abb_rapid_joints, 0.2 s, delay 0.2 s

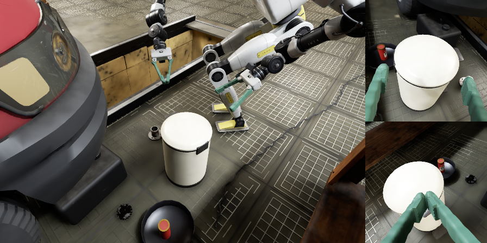R joints 97 -3 -109 70 -16 4 -122, 453 265 528, -13 80 -58, 99 12 -5, 0. L joints -23 30 -35 113 59 4 -153, 184 382 499, 80 25 -55, 30 -95 0, 124. Torso joints 219. Camera 414 1101 1083, -4 -71 -71, -100 5 0
T_ROB_R: MoveAbsJ [97.5,-3.2,-108.8,70.4,-16.2,4.5,-121.8], vmax, fine, tool0;
T_ROB_R: g_MoveTo 0.0;
T_ROB_L: MoveAbsJ [-22.7,30.1,-34.8,112.9,58.8,4.2,-153.2], vmax, fine, tool0;
T_ROB_L: g_MoveTo 124.0;
Set_torso [218.7];

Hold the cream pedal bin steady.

T_ROB_R: MoveAbsJ [99.0,-2.3,-107.7,73.2,-17.0,2.0,-122.3], vmax, fine, tool0;
T_ROB_L: MoveAbsJ [-22.7,29.6,-34.0,113.2,58.5,5.9,-153.1], vmax, fine, tool0;
Set_torso [178.2];
